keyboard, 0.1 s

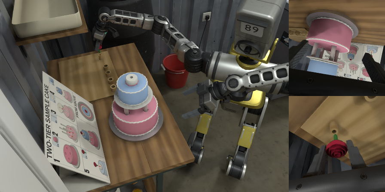R -292 763 1136, -33 94 6, -19 0 -98, 39. L 136 707 630, -76 63 13, -13 4 -99, 110. Base. Camera 862, -3 72 69, 100 4 0

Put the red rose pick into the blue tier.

R> d8 r15 s14 q1 x10
